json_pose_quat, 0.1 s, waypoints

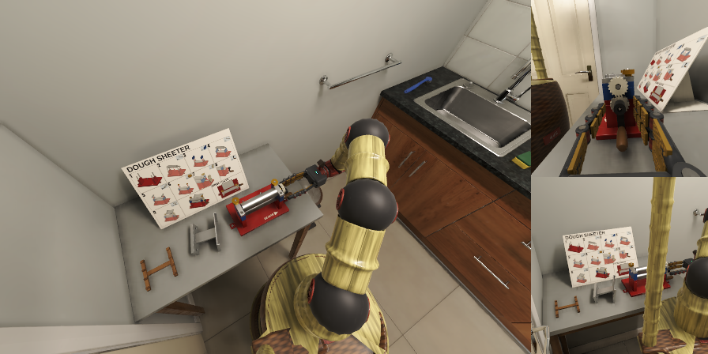R 466 -72 941, -20 98 0, 98 20 -3, 58. Base. Camera 47 165 1731, 54 -17 -83, -31 -95 0
{"arm": {"position": [0.466, -0.072, 0.941], "rotation": [0.552, -0.457, -0.542, -0.440], "gripper": 0.058}, "base": [0.000, 0.000, 0.000]}

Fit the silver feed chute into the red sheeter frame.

{"arm": {"position": [0.476, -0.106, 0.941], "rotation": [0.550, -0.454, -0.544, -0.442]}}
